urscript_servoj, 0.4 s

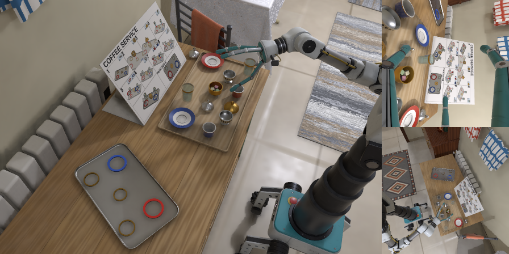R joints -15 27 4 132 56 -45 12, 543 -199 185, 78 55 -31, 55 -35 76, 175, tips 0 -96 200, 83 48 200, -83 48 200. Torso joints 387. Base. Camera 350 734 1049, 19 -57 -80, -93 -37 5
servoj([-0.2660, 0.4686, 0.0779, 2.3118, 0.9694, -0.7891, 0.2076])
rq_move(0)
set_thumb([0.000, -0.096, 0.200])
set_index([0.083, 0.048, 0.200])
set_middle([-0.083, 0.048, 0.200])
set_torso([0.387])
set_base([0.000, 0.000, 0.0000])

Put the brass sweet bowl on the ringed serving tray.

servoj([-0.2125, 0.5496, 0.1562, 2.2885, 1.1833, -1.0291, 0.6329])
